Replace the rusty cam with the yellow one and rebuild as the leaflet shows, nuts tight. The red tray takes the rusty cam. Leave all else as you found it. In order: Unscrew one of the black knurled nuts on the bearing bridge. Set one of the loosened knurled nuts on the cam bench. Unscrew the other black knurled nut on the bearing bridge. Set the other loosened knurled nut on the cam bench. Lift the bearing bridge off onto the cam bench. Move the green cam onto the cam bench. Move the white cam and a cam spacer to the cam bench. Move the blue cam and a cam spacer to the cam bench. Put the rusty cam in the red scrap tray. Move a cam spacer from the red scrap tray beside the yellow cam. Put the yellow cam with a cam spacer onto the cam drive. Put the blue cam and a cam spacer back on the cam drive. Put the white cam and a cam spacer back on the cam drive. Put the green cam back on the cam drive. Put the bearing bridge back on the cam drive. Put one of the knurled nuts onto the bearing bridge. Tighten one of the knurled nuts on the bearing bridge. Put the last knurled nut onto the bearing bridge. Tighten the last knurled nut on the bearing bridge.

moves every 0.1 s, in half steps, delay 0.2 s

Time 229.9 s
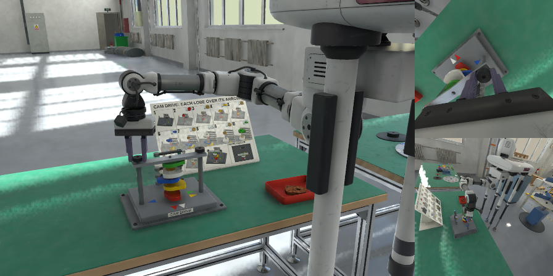C518 R446601503500600500401500513030e533549528

R502500504499628498500e502490499
R501500502499628498500
R503500501499628498500
R503500501499628498500e499488498
R503500501498628496500
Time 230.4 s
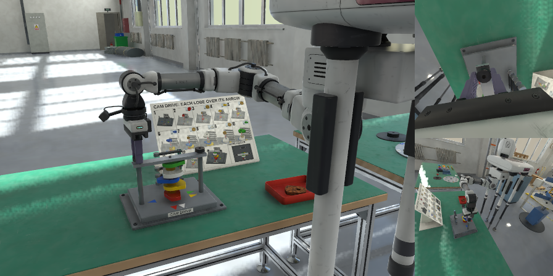C518 R446601503499600500458500591030e534546528

R503500501498628496500
R503500501499628498500
R501500502499628498500e502492499
R501500502499628498500
R501500502499628498500
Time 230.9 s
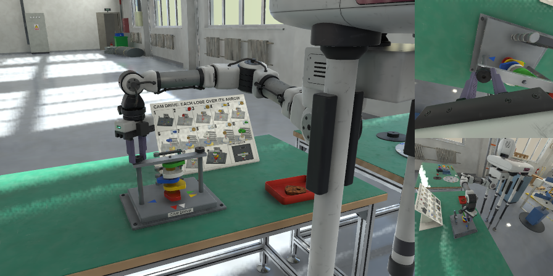C518 R446601503500600500564500577030e534542527

R501500502500628500500
R501500502499628498500
R501500502499622498510
R501498502499584498509
R501498502502534499500
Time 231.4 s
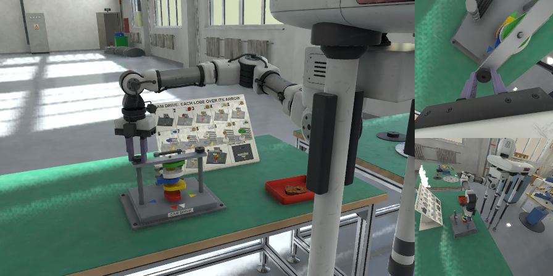C518 R446601503500600500594500465030e534538527

R501498502502464499500
R502500499500408500500
R499502498500380500500
R500502500500374500500
R500500500500372500500
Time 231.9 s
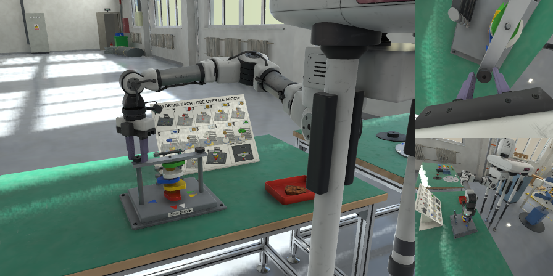C518 R446601503500600500591500459039e534537527

R500500500500374500500
R500500500501374502500
R500500500501374502500
R500500500501374502500
R500500500500374500500
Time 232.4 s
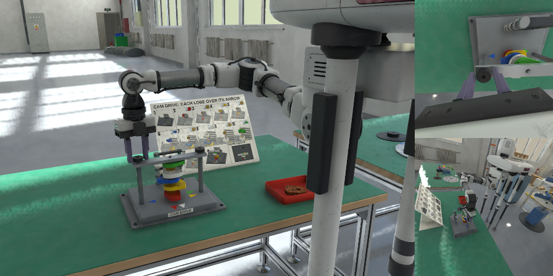C518 R446601503500600500576500564039e534542527

R500500500500372500500
R500500500500372500500
R500500500501374502500
R500500500501374502500
R500500500500374500500
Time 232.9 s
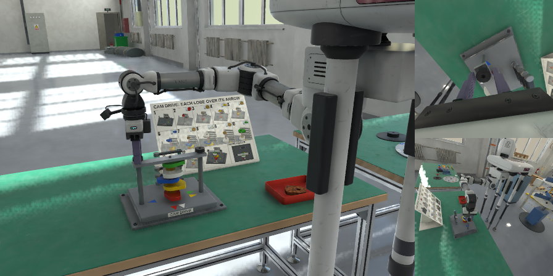C518 R446601503500600500475500597039e533545528

R500500500500374500500
R500502500498374501500
R500502500498374501500
R500500500501374502500
R500498500501374502500
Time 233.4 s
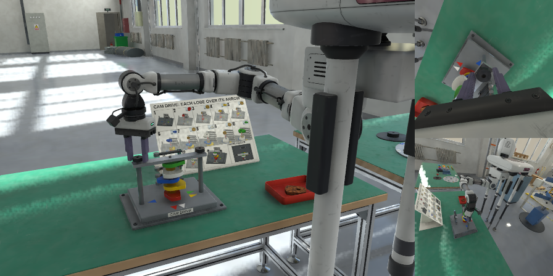C518 R446601503500600500402500519039e533548528

R500500500500374500500
R500500500500374500500
R500500500501374502500
R500500500501380502476
R500500500500418500500
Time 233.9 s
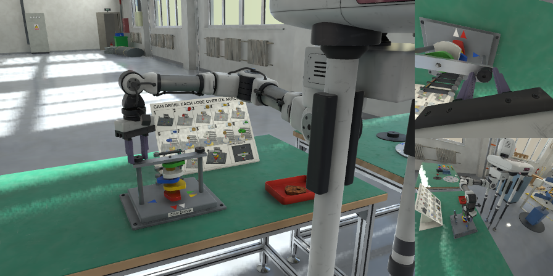C518 R446601503500600500440500420039e533550528

R500500500500460500500
R500500500500488500500
hold
hold
hold
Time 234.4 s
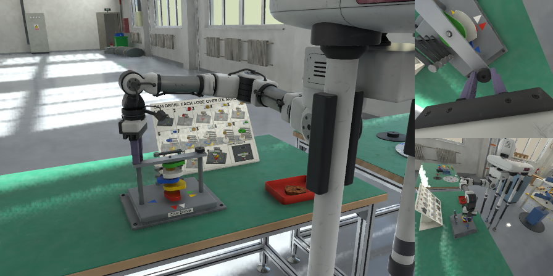C518 R446601503500600500497500400030e533551528

hold
R501500502500550500500e503504501
R501500502500600500500
R501500502501626497500
R501500502499628498500
R501500502499628498500
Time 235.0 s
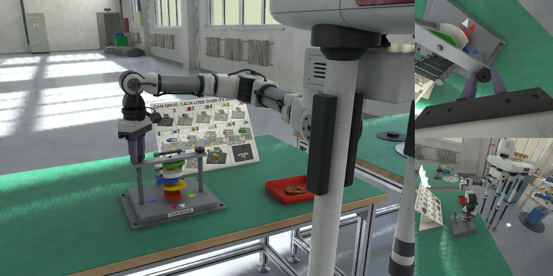C518 R446601503500600500455500411030e533551528

R501500502499628498500e500496500
R501500502499628498500
R501500502501628497500
R502500504501630497500
R502500504501630497500
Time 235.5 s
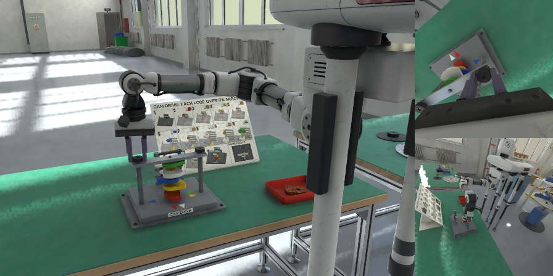C518 R446601503499600500400499502030e533549528

R502500504499628498500e500496500
R501500502499628498500
R501500502499628498500
R503500501498628496500
R503500501498628496500
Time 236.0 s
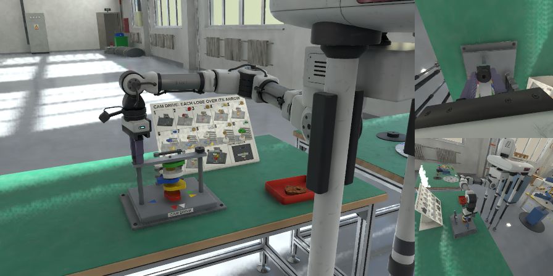C518 R446601503499600500458499591030e534547528

R503500501499630498500
R501500502499630498500
R501500502499628498500e504488498
R501500502499628498500
R501500502499628498500
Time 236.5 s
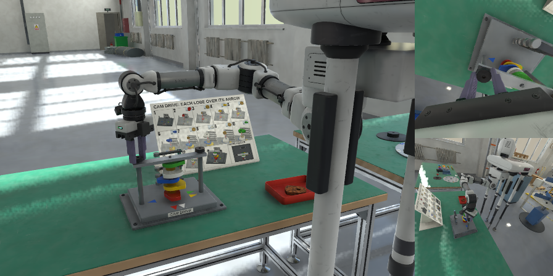C518 R446601503500600500564500577030e533543528

R501500502500628500500
R501500502500628500500e504486498
R501500502499626498500
R501500502499620498510
R501500502499582498509
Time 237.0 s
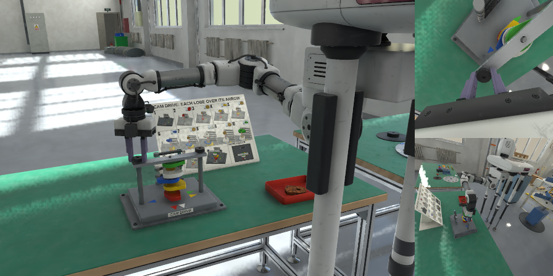C518 R446601503500600500597500475030e534539527

R501500502500532500500
R501500502500464500500
R501500502500408500500
R500500500500380500500
R499500498500374500500
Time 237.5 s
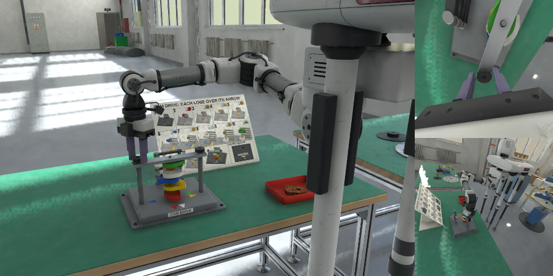C518 R446601503500600500586500450039e534537527

R499500498500374500500
R500500500501374502500
R501500502501374502500
R500502500501372502500
R500500500501372502500
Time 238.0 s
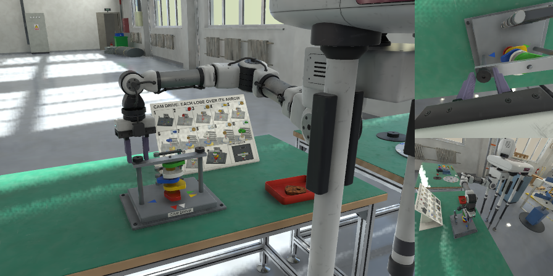C518 R446601503500600500589500546039e534542527

R500500500501374502500
R500500500500374500500
R500502500500374500500
R500500500500374500500
R500500500501374502500
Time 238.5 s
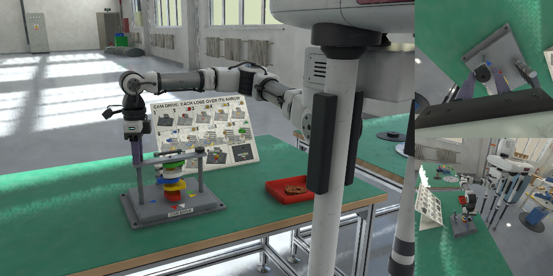C518 R446601503500600500497500600039e534545528

R500500500501374502500
R500500500500374500500
R500500500500374500500
R500500500500374500500
R500500500501374502500
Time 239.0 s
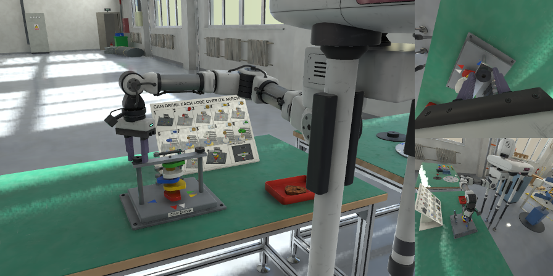C518 R446601503500600500405500531039e533548528

R500500500501374502500
R500500500500374500500
R500500500500372500500
R500500500500372500500
R502500499500382500476
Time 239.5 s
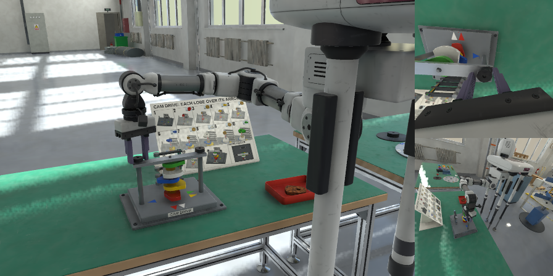C518 R446601503500600500431500428039e533550528

R500500500500420500500
R500500500500460500500
hold
hold
R501500502500500500500
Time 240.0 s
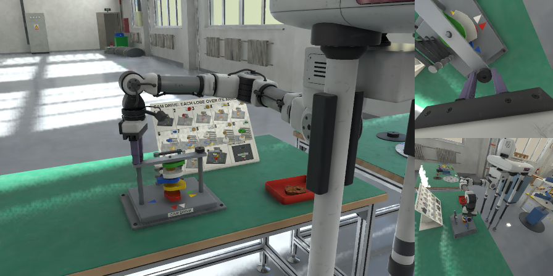C518 R446601503500600500496500400031e533551528

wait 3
R501500502500546500500e503504501
R501500502500594500500
R501500502500618500500
R501500502499618498500
R501500502499618498500
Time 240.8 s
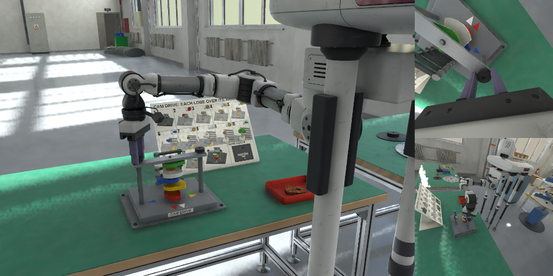C518 R446601503500600500467500406030e533551528

R501500502499620498500e500496500
R502500504501620497500
R502500504501620497500
R502500504501620497500
R502500504499620498500
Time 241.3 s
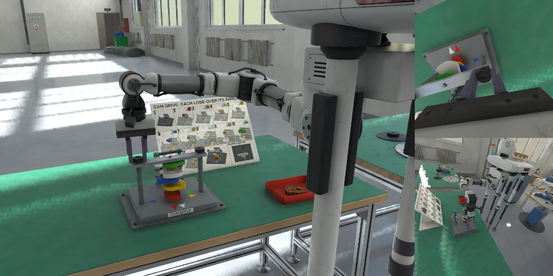C518 R446601503500600500402500480030e533550528

R502500504499620498500e500498500
R502500504501620497500
R502500504501620497500
R503498503499618498500
R503498503499604498500
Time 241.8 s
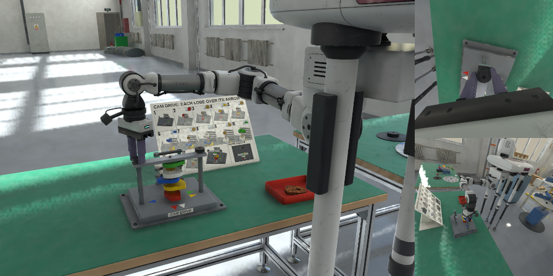C518 R446601503499600500434499575030e533548528

R503498501499588498500
R503498501499580498500
R503498501499580498500
R503498501499580498500
R503498501499578498500
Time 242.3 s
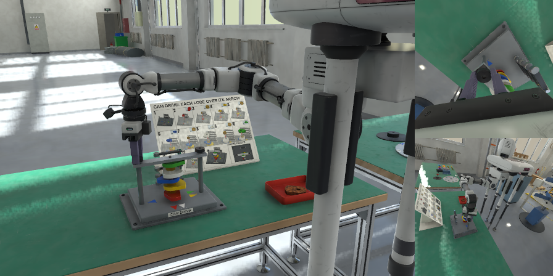C518 R446601503499600501514499599030e534545528

R503498501497578499500e500498500
R503498501497578499500
R503498501499578498500
R503498501500576500500
R503498501500560500500
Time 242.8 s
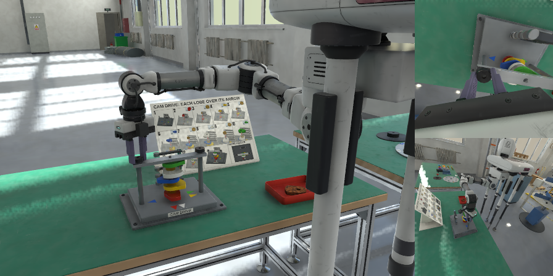C518 R446601503500600500573500569030e534543528

R500500500500498500500
hold
hold
hold
hold
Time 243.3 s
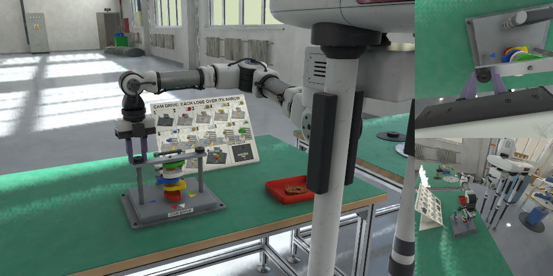C518 R446601503500600500588500548030e534542527

R500500500500526500500
R500500500500552500500
R500500500500568500500
R500500500500568500500
R500500500500558500500
R500500500500544500500
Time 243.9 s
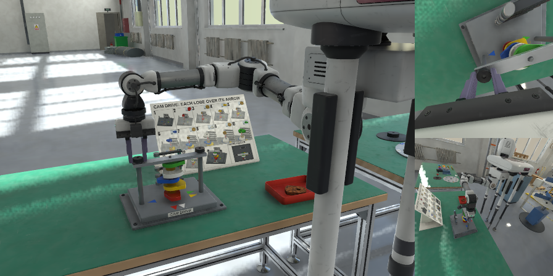C518 R446601503500600500597500522031e534541527

R500500500500526500500
hold
hold
hold
R500500500498502501516
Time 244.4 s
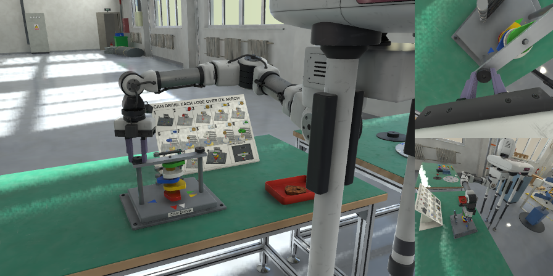C518 R446601503500600501600500491030e534539527

hold
R500500500500502500500
hold
hold
hold
hold
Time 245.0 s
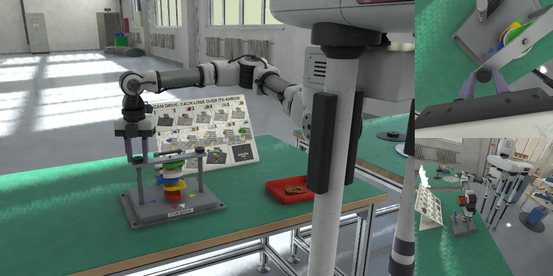C518 R446601503500600500600500491037e534539527

hold
R500476500500490500500
R505452498500478500500
R525434487500462500500
R548434476500448500540
R576438464500438500540e557484516
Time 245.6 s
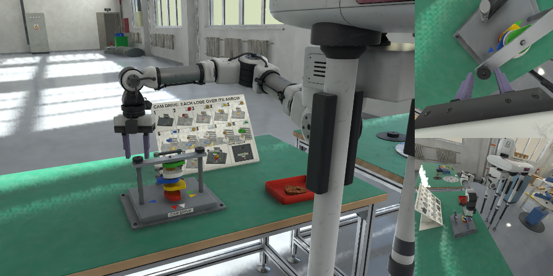C518 R446597503500600500600500497046e534537527

R596444455500432500540e572486518
R603448452500430500540e573488516
R598450454500434500540
R578462463499448498534
R554474474499464498500
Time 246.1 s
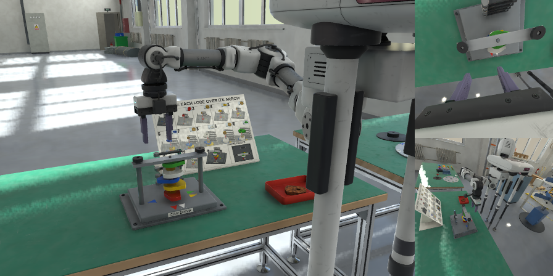C518 R466581494499600501587501549065e549532530

R527488486499480498500
hold
hold
hold
hold
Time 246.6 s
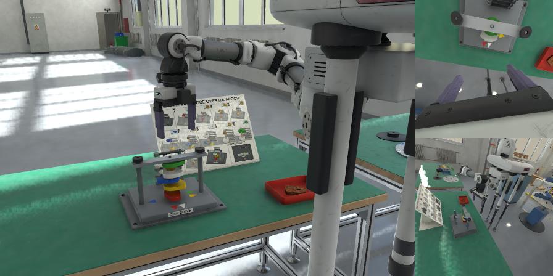C518 R478575488499600501570500572099e557531531

hold
hold
hold
hold
hold
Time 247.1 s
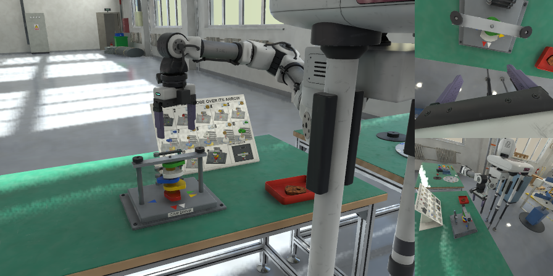C518 R478575488500600500570500572099e557531531

hold
hold
hold
hold
hold
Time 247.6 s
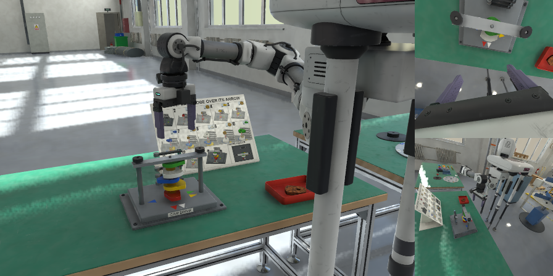C518 R478575488500600500570500572099e556531531

done
